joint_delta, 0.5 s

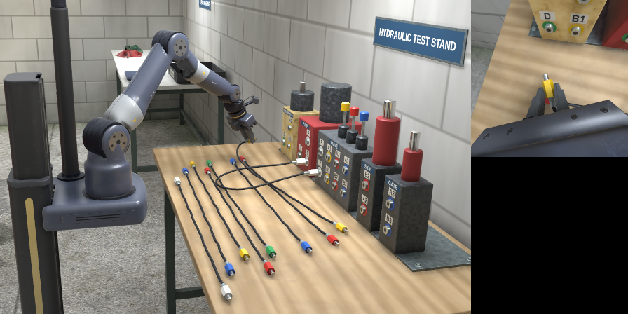R joints -34 50 69 -5 31 8, 606 352 92, 44 24 -87, 49 -87 1, 20. Torso joints 515. Base. Camera 47 -1688 694, 23 92 -30, 97 -23 2

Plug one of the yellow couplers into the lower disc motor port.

R491585373341586817480 B500500500
